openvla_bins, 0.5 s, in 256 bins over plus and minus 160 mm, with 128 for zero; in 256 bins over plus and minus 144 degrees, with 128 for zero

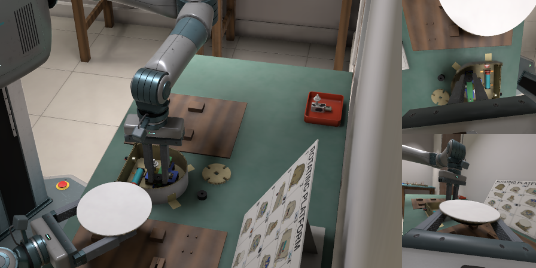R -182 170 1384, 82 -37 43, 57 51 -65, 114. L -101 100 1539, 2 78 63, -99 -8 13, 22. Base. Camera 1093, -2 -78 -63

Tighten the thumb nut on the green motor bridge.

128 129 128 128 128 128 222 128 128 128 128 116 118 66 128 128 128
